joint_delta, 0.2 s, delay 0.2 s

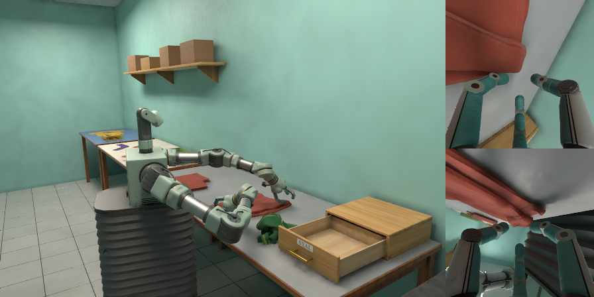R joints 59 45 -65 114 -87 77 19, 364 -49 68, -32 76 -57, -94 -32 11, 43, tips 0 -30 147, 25 15 147, -26 15 147. L joints 89 -4 -105 43 -142 74 103, 769 21 64, 65 17 -74, 29 84 45, 44, tips 0 30 147, 25 -15 147, -26 -15 147. Torso joints 278. Base. Camera -49 -1537 691, 27 94 -20, 96 -28 -3

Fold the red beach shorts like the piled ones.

R578536496529459546618504t500499500i502501500m498501500 L551548523589542555484504t500502500i502499500m499499500 B500500500
